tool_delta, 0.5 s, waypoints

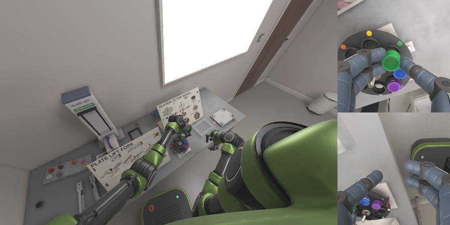R 289 763 345, -11 99 5, 36 9 -93, 30, tips 0 -24 146, 12 23 146, -12 23 146. L 115 799 420, 0 100 0, 100 0 6, 16, tips 0 15 145, 12 -18 146, -12 -17 147. Base. Camera 1678, 0 77 64, 100 0 0

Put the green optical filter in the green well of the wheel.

R500500500500500500501t500500500i500499500m500499500 L500500505500500500485t500492497i500507498m500508497 B500500500
